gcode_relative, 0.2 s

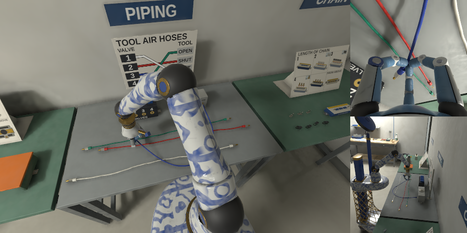R 489 230 895, 4 2 -100, -42 91 0, 2, tips 0 -11 133, 8 5 132, -6 5 132. Base. Camera 15 132 1605, 63 -16 -76, -25 -97 0

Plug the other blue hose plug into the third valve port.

G91 G1 X30.0 Y-28.4 Z-0.5 A-0.3 B0.2 C-10.8 S6.3
